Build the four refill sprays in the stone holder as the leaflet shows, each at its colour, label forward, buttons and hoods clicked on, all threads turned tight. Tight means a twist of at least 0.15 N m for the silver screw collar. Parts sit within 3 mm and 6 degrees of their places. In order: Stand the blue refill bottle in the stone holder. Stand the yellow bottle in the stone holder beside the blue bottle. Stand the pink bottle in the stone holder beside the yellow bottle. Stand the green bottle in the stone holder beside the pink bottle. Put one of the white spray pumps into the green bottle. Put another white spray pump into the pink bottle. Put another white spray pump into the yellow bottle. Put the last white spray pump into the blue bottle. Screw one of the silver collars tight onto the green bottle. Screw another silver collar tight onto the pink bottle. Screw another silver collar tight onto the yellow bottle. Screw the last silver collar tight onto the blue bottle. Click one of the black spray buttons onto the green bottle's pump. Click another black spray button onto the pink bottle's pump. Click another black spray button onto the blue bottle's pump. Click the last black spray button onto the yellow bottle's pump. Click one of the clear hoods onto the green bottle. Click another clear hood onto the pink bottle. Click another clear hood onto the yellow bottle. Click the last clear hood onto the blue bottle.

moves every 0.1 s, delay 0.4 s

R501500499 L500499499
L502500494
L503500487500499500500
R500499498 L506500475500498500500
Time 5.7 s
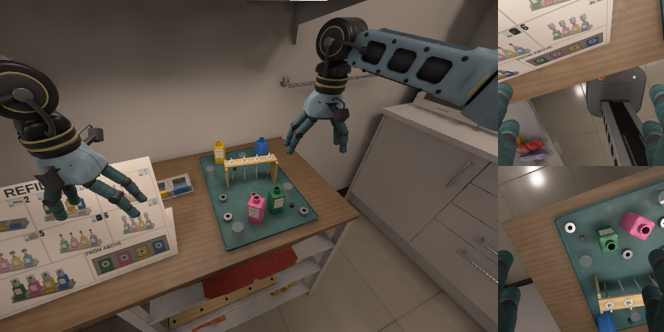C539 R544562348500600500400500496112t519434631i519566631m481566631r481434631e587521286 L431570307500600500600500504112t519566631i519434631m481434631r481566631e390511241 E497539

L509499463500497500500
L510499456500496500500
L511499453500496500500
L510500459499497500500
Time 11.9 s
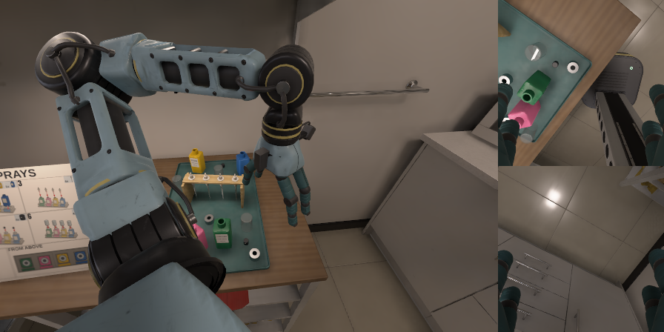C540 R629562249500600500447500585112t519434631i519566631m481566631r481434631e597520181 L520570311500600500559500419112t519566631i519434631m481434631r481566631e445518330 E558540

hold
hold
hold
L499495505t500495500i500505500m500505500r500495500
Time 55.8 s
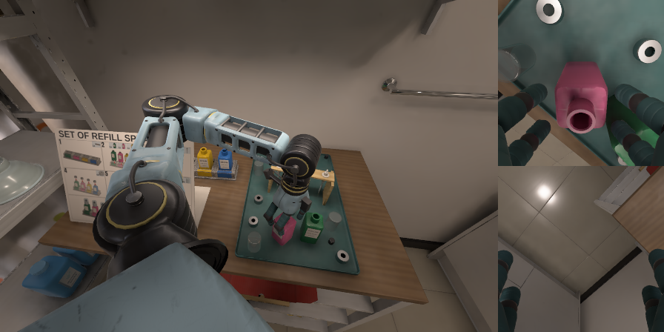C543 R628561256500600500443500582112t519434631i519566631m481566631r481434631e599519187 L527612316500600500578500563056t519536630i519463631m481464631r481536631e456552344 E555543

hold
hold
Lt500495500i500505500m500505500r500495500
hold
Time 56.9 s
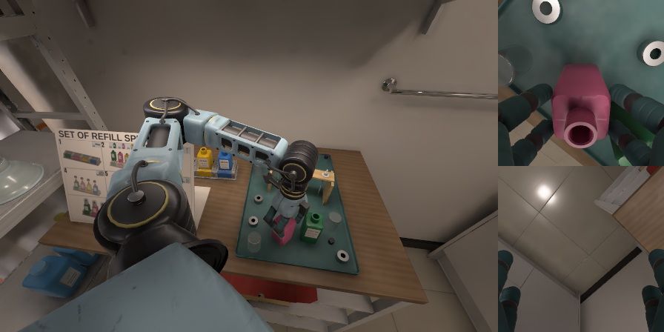C543 R628561257500600500443500582112t519434631i519566631m481566631r481434631e599519187 L527615316500600500578500563045t519530631i519469631m481469631r481530631e455553344 E555543

Lt500489498i500518496m500517496r500483496
L500494499i500517496
L500485499
L497472503500499500500
L493460510501497500500
L487454521500495500500
L480456533500493500500
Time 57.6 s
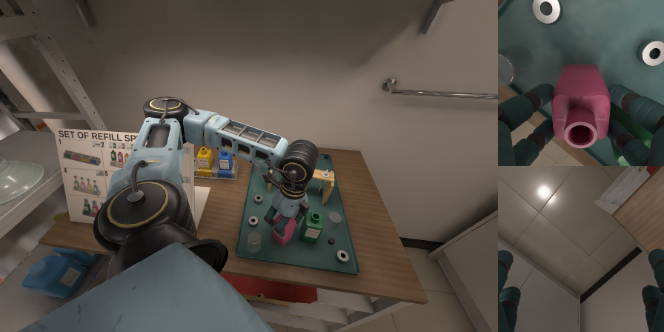C543 R628561257500600500443500582112t519434631i519566631m481566631r481434631e599519187 L527614316500600499578500563043t519529631i519470631m481471631r481530631e455553343 E555543

L474463543500491501500
L470472550500489501500
L467479554500488501500
L466484556500487501500
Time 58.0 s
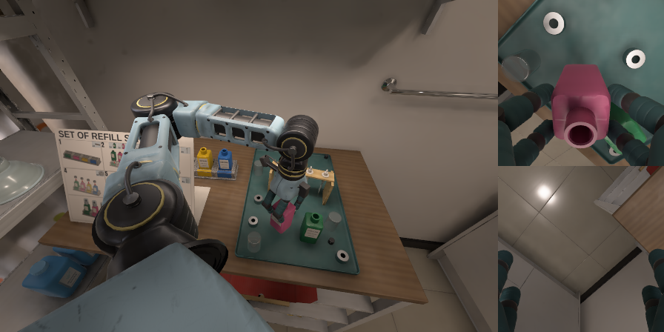C543 R628561257499600500443500582112t519434631i519566631m481566631r481434631e599519187 L523599323501600500575500567043t519529631i519470631m481471631r481530631e449550342 E555543

L464486556501487501500
L461487555501487501500
L458486552501487501500
Re500500502 L455486549501487500500e484505488
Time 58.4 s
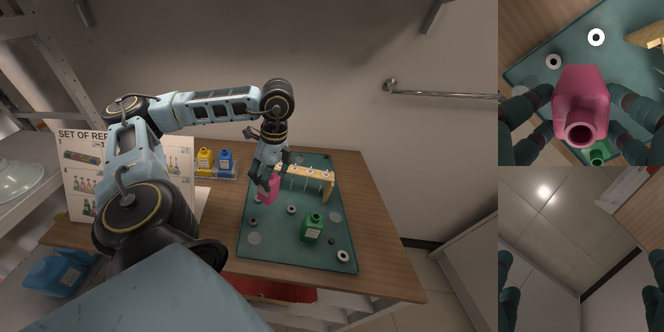C543 R628561257500600500443500582112t519434631i519566631m481566631r481434631e599519187 L513591341500600499565501576043t519529631i519470631m481471631r481530631e437550336 E555543

L452486546501487500500e485506489
L448487542501486501500e486506489
L445487538501486501500e487504489
L442486534501486501500e487504489
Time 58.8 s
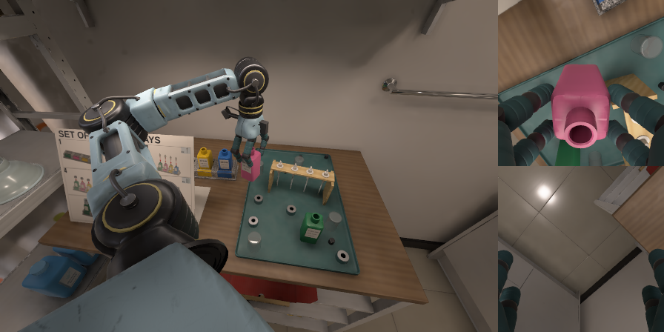C543 R628561257500600500443500582112t519434631i519566631m481566631r481434631e599519186 L499586359500600499553501585043t519529631i519470631m481471631r481530631e430551332 E555543

L440486529501487501500
L438487526501487501500e487498489
Re500499502 L437488523501487501500e487492487
Re500499502 L435489522501487501500e487486486
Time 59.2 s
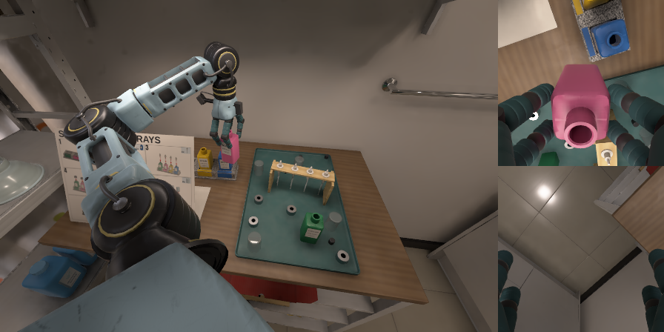C543 R628561257500600500443500582112t519434631i519566631m481566631r481434631e599518186 L484583372501600499540501592043t519529631i519470631m481471631r481530631e427552329 E555543

L438494520501488501500e489482487
L442501519501489502500e491479488
L451511516501490502500e492478487
L462521512501492501500
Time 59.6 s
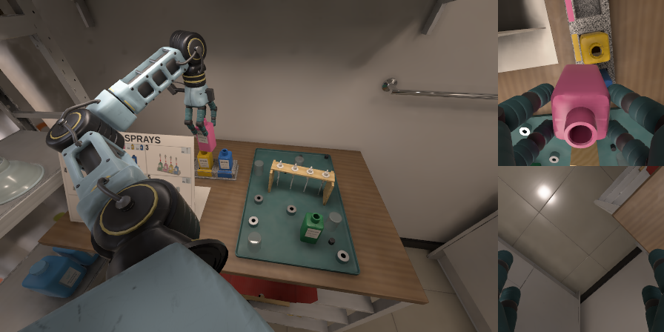C543 R628561256500600500443500582112t519434631i519566631m481566631r481434631e599518186 L463578382501600499526501597043t519529631i519470631m481471631r481530631e422552324 E555543

L474528508501495501500
L483534504501497501500
L491538501
L495540499
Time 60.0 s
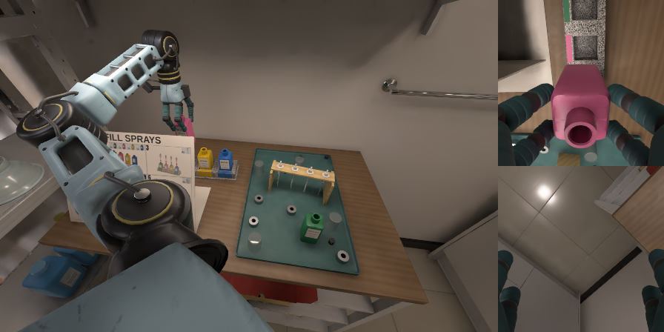C543 R628561256500600500443500582112t519434631i519566631m481566631r481434631e599518186 L445580388501600499513501599043t519529631i519470631m481471631r481530631e419546320 E555543

L498537499
L499531499
L500522499
L500511498
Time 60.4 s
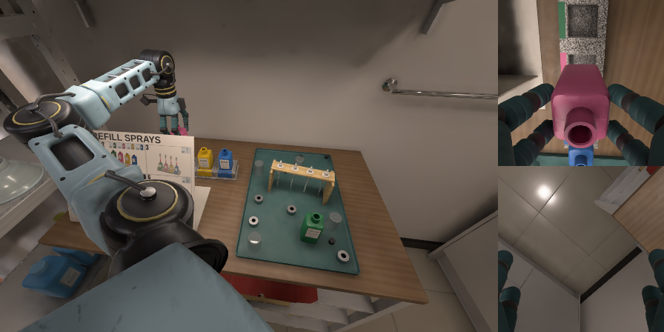C543 R628561257500600500443500582112t519434631i519566631m481566631r481434631e599518187 L439592390500600499510501600043t519529631i519470631m481471631r481530631e417544318 E555543

hold
hold
hold
hold
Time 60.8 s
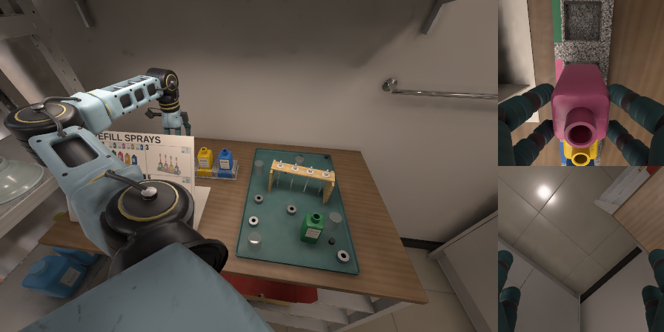C543 R628561256500600500443500582112t519434631i519566631m481566631r481434631e599518186 L439603390500600499510501600043t519529631i519470631m481471631r481530631e417544317 E555543

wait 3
L501498498
hold
hold
L500499499
hold
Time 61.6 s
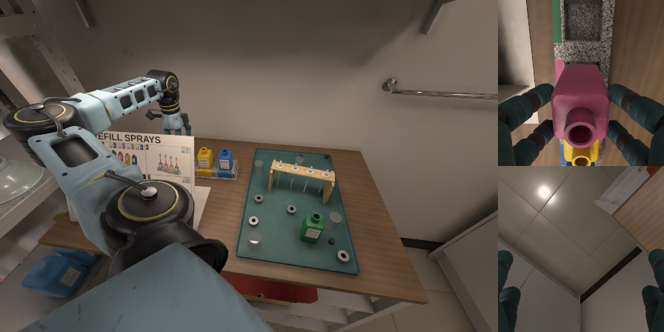C543 R628561257500600500443500582112t519434631i519566631m481566631r481434631e599518187 L439603390500600500510500600043t519529631i519470631m481471631r481530631e416544317 E555543

hold
R500498498
R500495498e502498501 L500500499e500499501
R500489498e502492501 Le500494501
R499485499e501486501 Le500488501
R499481499e500481501 Le501483501
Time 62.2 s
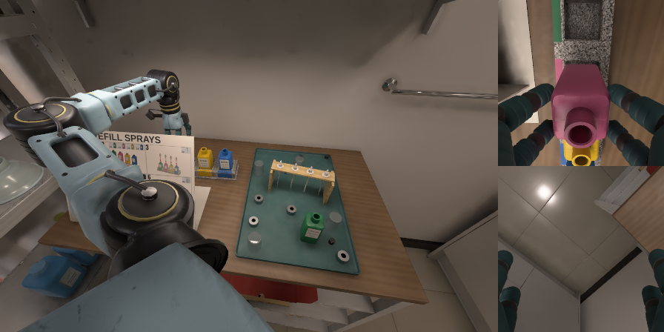C543 R628561256500600500443500582112t519434631i519566631m481566631r481434631e599518187 L439603390500600500510500600043t519529631i519470631m481471631r481530631e417544317 E555543

R499480498e500480501 L499499498e501482502
R500480498e500481501 Le501482502
R500483498e500484501 L499498498e501485502
R500487498e500488501 Le501489501
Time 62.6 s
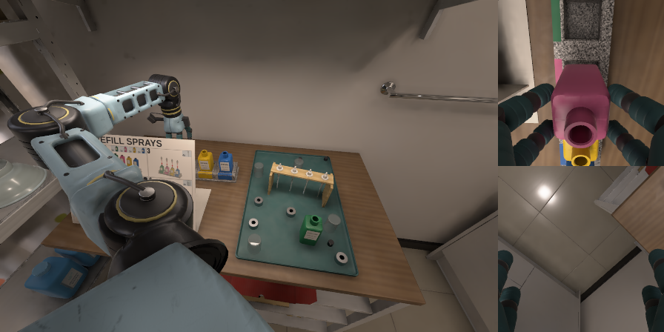C543 R628561257500600500443500582112t519434631i519566631m481566631r481434631e600520186 L439607390500600500510500600043t519529631i519470631m481471631r481530631e416547317 E555543

hold
hold
hold
hold
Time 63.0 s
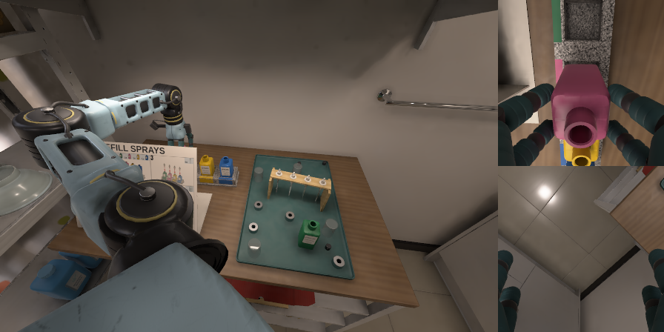C543 R628561256500600500443500582112t519434631i519566631m481566631r481434631e600520186 L439614390500600500510500600043t519529631i519470631m481471631r481530631e417547318 E555543

L500500499
L501502500
L501504500500501500500
L501505500
L501505499
L501505499
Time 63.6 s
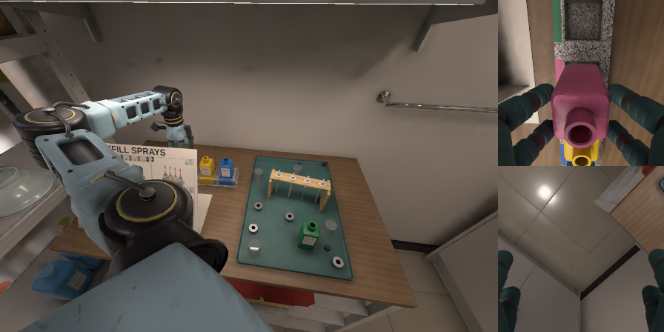C543 R628561256500600500443500582112t519434631i519566631m481566631r481434631e600519186 L439615390500600500510500600043t519529631i519470631m481471631r481530631e417547318 E555543

L501505499
L500505499
L500505498
L499506498
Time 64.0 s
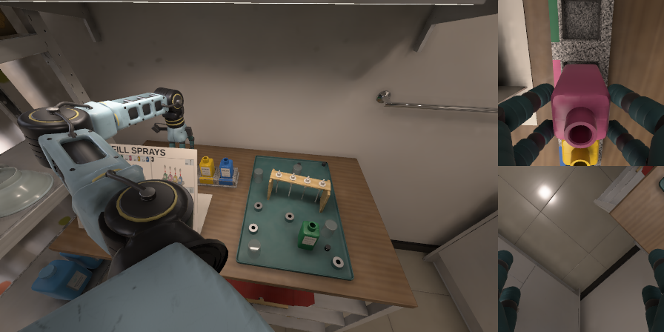C543 R628561256500600500443500582112t519434631i519566631m481566631r481434631e600519186 L439617391500600499511501599043t519529631i519470631m481471631r481530631e417547319 E555543

L500506498
L500506499
L500505499
L499505499
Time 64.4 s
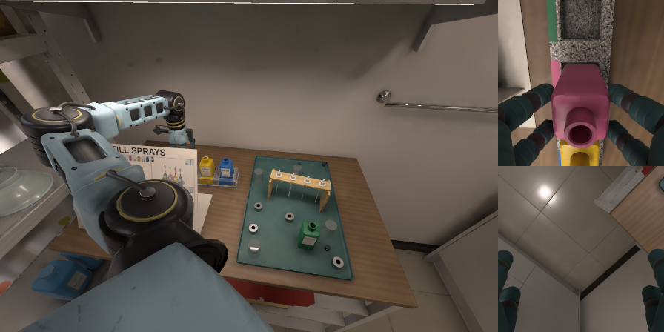C543 R628561256500600500443500582112t519434631i519566631m481566631r481434631e600519186 L440619391500600499511501599043t519529631i519470631m481471631r481530631e418547319 E555543

L499505498
L500505498
L500506498
L500506499
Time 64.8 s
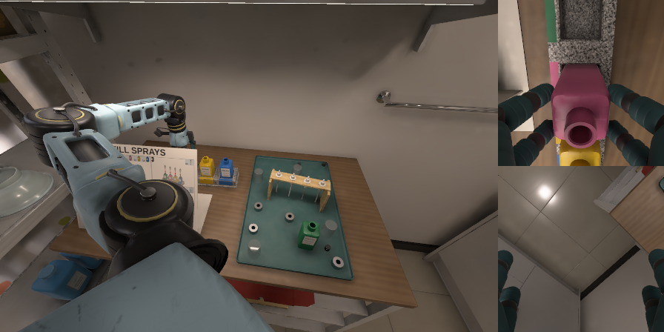C543 R628561256500600500443500582112t519434631i519566631m481566631r481434631e600519186 L440621391500600499511501599043t519529631i519470631m481471631r481529631e418547320 E555543

L500505499
L500505499
L500505499
L500506498
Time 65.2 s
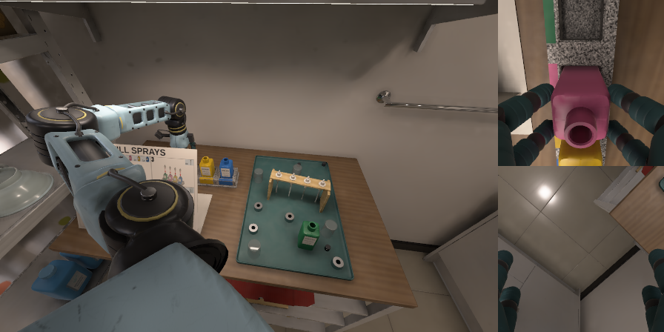C543 R628561256500600500443500582112t519434631i519566631m481566631r481434631e600519186 L440623391500600499511501599043t519529631i519470631m481471631r481529631e418547320 E555543

L500504498
L500499499
hold
hold
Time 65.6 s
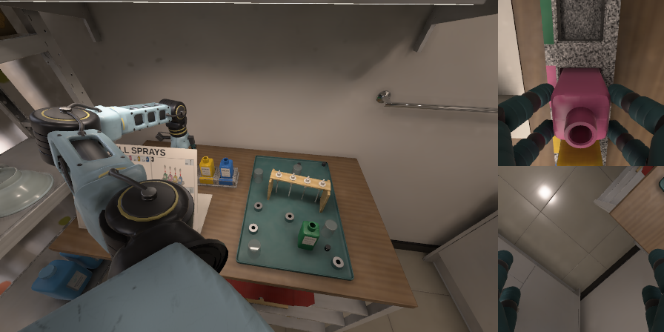C543 R628561256500600500443500582112t519434631i519566631m481566631r481434631e600519186 L440626391500600499511501599043t519529631i519470631m481470631r481529631e419548320 E555543

hold
hold
hold
Lt500493499i500512498m500511498r500488498
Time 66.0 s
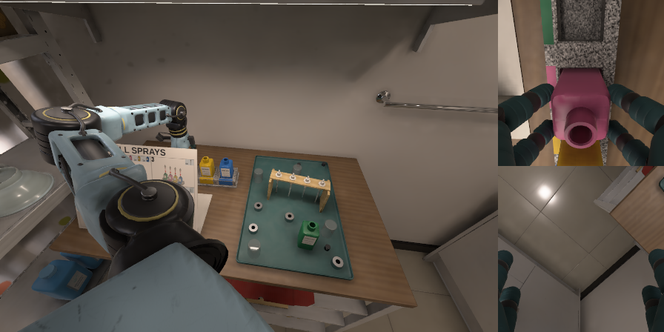C543 R628561257500600500443500582112t519434631i519566631m481566631r481434631e600519187 L440626391500600500511500599043t519529631i519470631m481471631r481529631e419548321 E555543

Lt500498500i500503500m500503500r500497500
Lt500501500i500499500m500499500r500501500
Lt500503500i500497500m500497500r500503500
Lt500505500i500495500m500495500r500506500
Lt500507500i500494500m500494500r500506500
Lt500505500i500496500
Lt500502500m500498500r500502500
L499497498
L499488498
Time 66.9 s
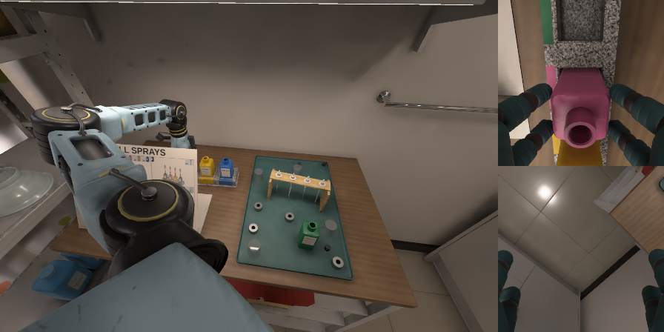C543 R628561256500600500443500582112t519434631i519566631m481566631r481434631e600519186 L440626391500600500511500599049t519532631i519467631m481468631r481532631e419548321 E555543

L500477498
L501462498
L505451497
L518447493500501500500
